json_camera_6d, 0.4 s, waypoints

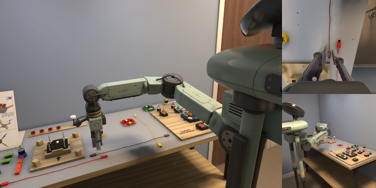R -198 232 883, 4 95 31, 37 27 -89, 19. Base. Camera 539, -5 -95 -31
{"arm": {"position": [-0.198, 0.232, 0.883], "rotation": [0.926, -0.157, 0.343, 0.374, 0.275, -0.886], "gripper": 0.019}, "base": [0.000, 0.000, 0.000]}

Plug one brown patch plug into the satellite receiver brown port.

{"arm": {"position": [-0.208, 0.266, 0.889], "rotation": [0.929, -0.154, 0.335, 0.366, 0.276, -0.889], "gripper": 0.019}, "base": [0.000, 0.000, 0.000]}
